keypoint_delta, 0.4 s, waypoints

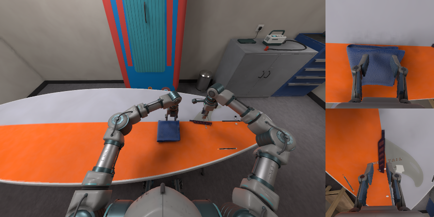R 283 617 435, 0 100 -1, 14 1 99, 30. L 58 670 436, -3 100 0, 100 3 -1, 50. Base. Head 0 51. Camera 1586, 0 78 62, 100 0 0

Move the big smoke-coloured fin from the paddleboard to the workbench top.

R476522507501499499501499499 L434467454497501500497499501 B500500500
